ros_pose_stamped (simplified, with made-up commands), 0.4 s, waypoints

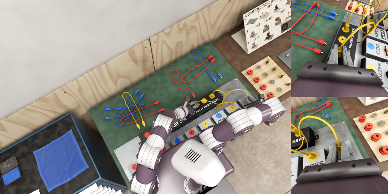R 188 -582 64, 79 -15 -59, -18 -98 2, 15. L 326 -300 70, 13 -81 -57, -99 -17 0, 15. Base. Camera -95 110 1554, 39 -11 -91, -50 -86 -12
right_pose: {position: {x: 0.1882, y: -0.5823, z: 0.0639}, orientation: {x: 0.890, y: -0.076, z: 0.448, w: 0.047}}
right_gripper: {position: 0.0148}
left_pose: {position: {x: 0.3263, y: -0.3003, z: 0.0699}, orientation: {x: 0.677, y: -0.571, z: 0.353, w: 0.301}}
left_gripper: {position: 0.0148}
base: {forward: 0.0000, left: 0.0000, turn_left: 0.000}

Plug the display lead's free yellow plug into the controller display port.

right_pose: {position: {x: 0.1894, y: -0.5814, z: 0.0510}, orientation: {x: 0.894, y: -0.078, z: 0.439, w: 0.042}}
right_gripper: {position: 0.0000}
left_pose: {position: {x: 0.3273, y: -0.3016, z: 0.0566}, orientation: {x: 0.680, y: -0.573, z: 0.348, w: 0.297}}
left_gripper: {position: 0.0000}
base: {forward: 0.0000, left: 0.0001, turn_left: 0.000}
